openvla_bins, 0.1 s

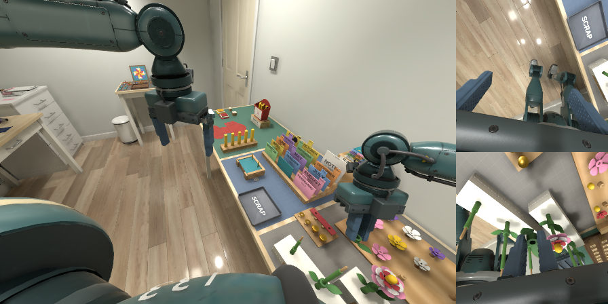R 299 190 353, -1 96 29, 100 1 -2, 16. L -99 -17 360, 0 79 62, 94 21 -26, 110. Base. Camera 550, 0 -79 -62

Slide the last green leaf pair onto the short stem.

119 125 129 128 116 119 34 128 128 128 128 128 128 255 128 128 128
